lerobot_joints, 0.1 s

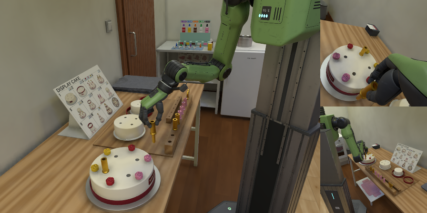R joints -12 16 120 -73 27, 413 -252 205, 0 0 -100, 95 -32 0, 14, tips 15 31 124, 24 60 125, 6 61 125, -10 43 56. Torso joints 930. Base. Camera 856 431 676, -52 -73 -44, -81 59 -3
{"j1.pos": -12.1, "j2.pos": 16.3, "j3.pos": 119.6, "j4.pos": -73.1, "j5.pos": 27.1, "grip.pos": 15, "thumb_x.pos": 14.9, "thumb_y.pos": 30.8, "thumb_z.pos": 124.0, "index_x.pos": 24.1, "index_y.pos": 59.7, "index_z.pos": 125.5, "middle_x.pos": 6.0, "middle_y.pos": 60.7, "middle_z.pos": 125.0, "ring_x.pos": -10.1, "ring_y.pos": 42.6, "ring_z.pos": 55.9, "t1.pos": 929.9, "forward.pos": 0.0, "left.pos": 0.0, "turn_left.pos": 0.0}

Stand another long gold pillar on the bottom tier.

{"j1.pos": -1.6, "j2.pos": 10.5, "j3.pos": 112.1, "j4.pos": -74.8, "j5.pos": 17.8, "grip.pos": 0, "thumb_x.pos": 15.9, "thumb_y.pos": 43.8, "thumb_z.pos": 120.0, "index_x.pos": 22.9, "index_y.pos": 53.4, "index_z.pos": 123.5, "middle_x.pos": 6.0, "middle_y.pos": 54.7, "middle_z.pos": 122.0, "ring_x.pos": -10.1, "ring_y.pos": 42.7, "ring_z.pos": 55.6, "t1.pos": 929.9, "forward.pos": 0.0, "left.pos": 0.0, "turn_left.pos": 0.0}
